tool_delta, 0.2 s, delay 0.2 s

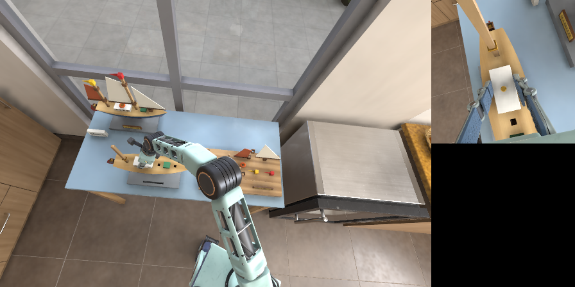R -288 949 328, -42 91 3, 8 0 100, 45. Base. Camera 1076, 8 91 42, 100 -8 0

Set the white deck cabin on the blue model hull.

R497500507499500499490 B500500500
